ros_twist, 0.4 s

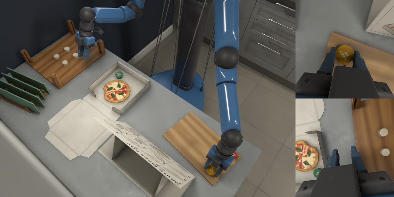R 556 -250 146, 40 1 -92, 2 -100 0, 32. L 591 591 25, 27 0 -96, 2 -100 0, 44. Base. Camera 1037 616 1109, -42 -37 -83, -65 76 -1

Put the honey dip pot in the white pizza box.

right_twist: {linear: {x: 0.000, y: 0.000, z: 0.000}, angular: {x: 0.00, y: 0.00, z: 0.00}}
right_gripper: {position: 0.032}
left_twist: {linear: {x: -0.024, y: -0.090, z: 0.109}, angular: {x: 0.00, y: 0.00, z: 0.00}}
left_gripper: {position: 0.041}
cmd_vel: {linear: {x: 0.000, y: 0.000}, angular: {z: 0.000}}
